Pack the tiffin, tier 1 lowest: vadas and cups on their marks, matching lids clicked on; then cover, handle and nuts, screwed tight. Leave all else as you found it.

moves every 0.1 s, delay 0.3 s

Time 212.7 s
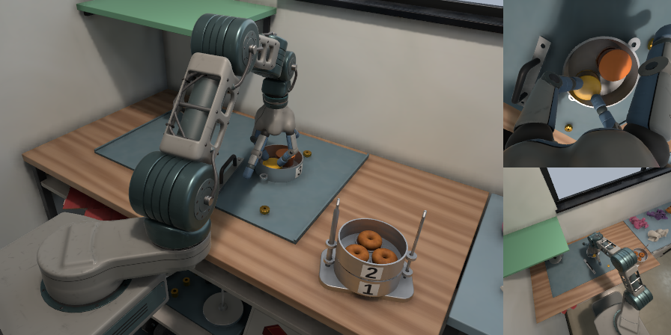C534 R519654486501600501583500445027t500477656i624500638m500523656r376500638e493560426

R503499497t500510495i492500506m500484491r508500506
R502492498499500500500t500485507i505500495m500517508r495500495
R499489500t500485508
hold
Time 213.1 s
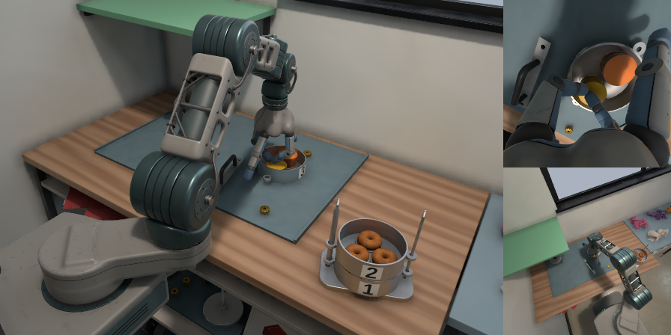C534 R519656486500600500583500445000t500490650i618500644m500505648r382500643e493560426

R500498500
hold
R500497500
R500489500
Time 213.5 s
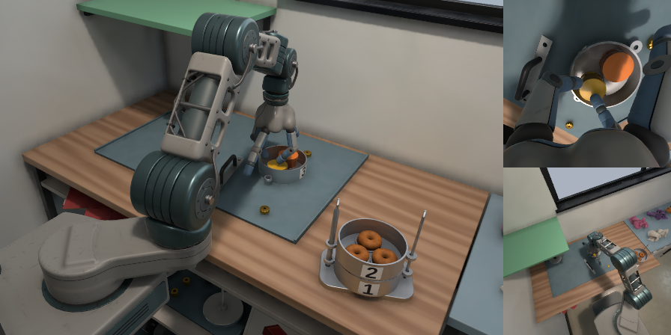C534 R519653486500600500583500445026t500476657i623500639m500521656r377500639e492559426

R500483500
R500488500
hold
hold
